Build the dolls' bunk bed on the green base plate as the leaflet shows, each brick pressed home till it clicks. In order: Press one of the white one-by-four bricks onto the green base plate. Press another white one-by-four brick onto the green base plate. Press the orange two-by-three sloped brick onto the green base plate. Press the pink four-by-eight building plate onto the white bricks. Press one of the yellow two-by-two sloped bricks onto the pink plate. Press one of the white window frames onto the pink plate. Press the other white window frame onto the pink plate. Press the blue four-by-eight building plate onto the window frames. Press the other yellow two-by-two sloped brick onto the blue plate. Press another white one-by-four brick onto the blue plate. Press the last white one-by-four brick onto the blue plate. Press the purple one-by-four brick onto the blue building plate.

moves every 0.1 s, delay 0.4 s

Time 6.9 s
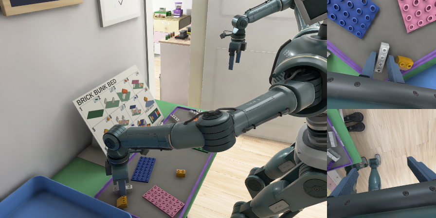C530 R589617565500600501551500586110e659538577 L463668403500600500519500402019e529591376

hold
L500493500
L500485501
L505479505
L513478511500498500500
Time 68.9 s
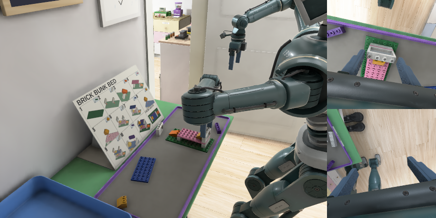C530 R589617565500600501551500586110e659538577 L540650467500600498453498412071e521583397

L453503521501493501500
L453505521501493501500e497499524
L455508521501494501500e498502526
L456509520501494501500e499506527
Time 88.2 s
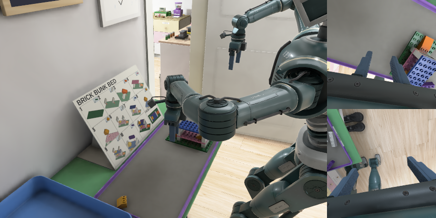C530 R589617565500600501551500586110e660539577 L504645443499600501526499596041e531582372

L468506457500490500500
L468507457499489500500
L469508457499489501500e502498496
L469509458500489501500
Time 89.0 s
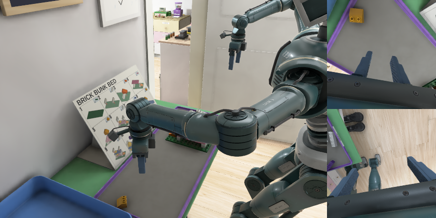C530 R589617565500600501551500586110e660539577 L476650406500600500494500600041e537583363

L487518483
L493515491
L497509497
hold
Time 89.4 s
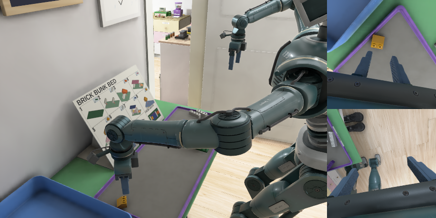C530 R589617565500600501551500586110e660539577 L465657392500600500485500599041e535585367

hold
hold
L501505501
L502511503
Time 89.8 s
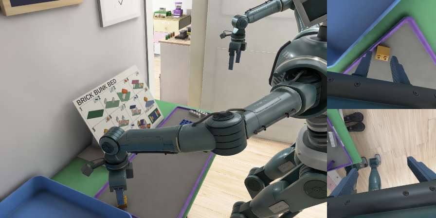C530 R589617565500600501551500586110e660539577 L463661390500600500485500599041e533587369

L502514503
L501512501
L500508500
hold
hold
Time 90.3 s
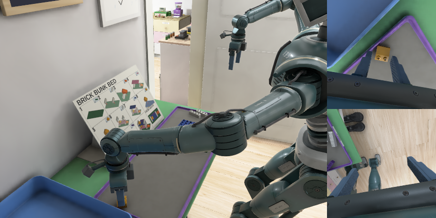C530 R589617565500600501551500586110e660539577 L464664390500600500485500599041e533588369

L500499500500499500500
hold
hold
L500500500500500500479
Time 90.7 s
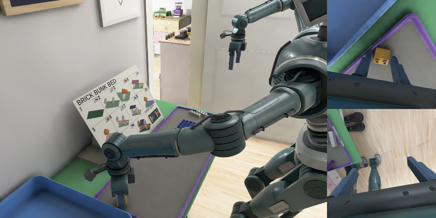C530 R589617565500600501551500586110e660539577 L464667391500600500485500599041e533589370

hold
hold
hold
hold
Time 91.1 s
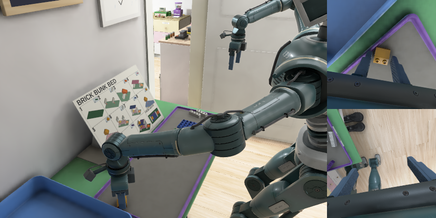C530 R589617565500600501551500586110e660539577 L464667391500600500484500599036e533589370

hold
L500492500
L501483501
L505475506500501500500
L512472514500503500500
L521472523500505499500
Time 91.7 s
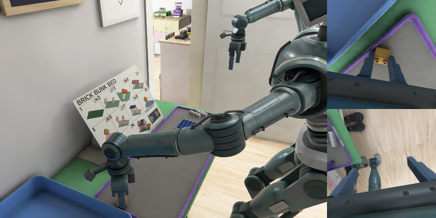C530 R589617565500600501551500586110e660539577 L464666391500600500484500599030e533588369

L528474532500508499500
L533478537500510499500
L535482539500510500500
L536486540501510499500
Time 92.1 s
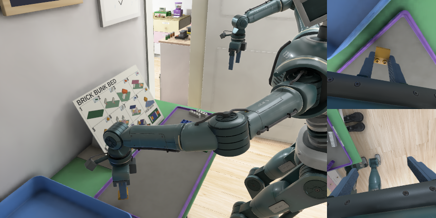C530 R589617565500600501551500586110e660539577 L468655395499600500487500599030e536585365

L536489541501511499500e499495500
L537491541500511499500e495495504
L537492541500511499500e493497507
L537494542500511499500e491499510
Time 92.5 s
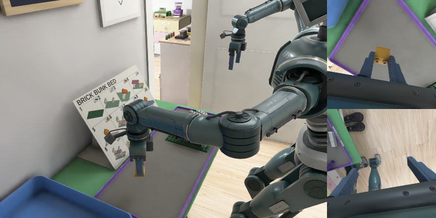C530 R589617565500600501551500586110e660539577 L482647410499600499501501600030e539583361

L536494541501510499500e490499514
L537495542501511500500e487498517
L537496542500511500500e484498523
L537498541500510499500e482499527
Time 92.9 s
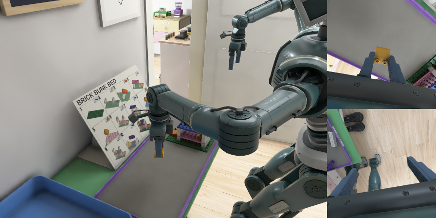C530 R589617565500600501551500586110e660539577 L498643427500600499517501599030e537581364

L537499541500510499500e482498529
L537500541500510500500e481499534
L536501540500509500500e482500538
L532503536501506499500e486500537
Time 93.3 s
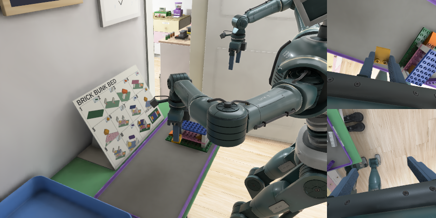C530 R589617565500600501551500586110e660539577 L514641445499600499532501595030e530581373

L527506529501503499500
L518508520
L510510512
L504507505500500500500
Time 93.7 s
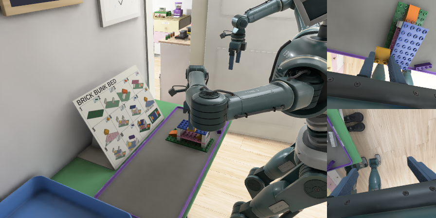C530 R589617565500600501551500586110e660539577 L530641462499600499545501589030e523580389

L501503501
hold
hold
L500502500
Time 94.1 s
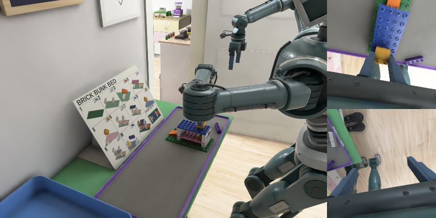C530 R589617565500600501551500586110e660539577 L537644469500600500546500589030e521582396

L501505500
hold
hold
hold
L499500500
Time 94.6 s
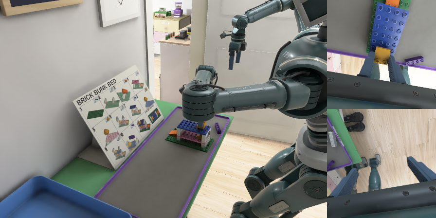C530 R589617565500600501551500586110e660539577 L537645469500600500546500589030e521582396

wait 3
L500502500
L500503501
hold
hold
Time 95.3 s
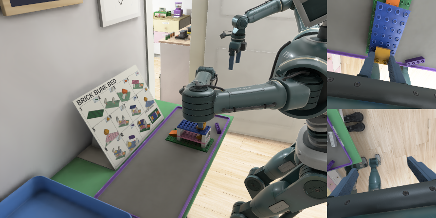C530 R589617565500600501551500586110e660539577 L537646469500600500546500589030e521583396

hold
L500505500
L500508500
L500511499
L500512499
L500512499
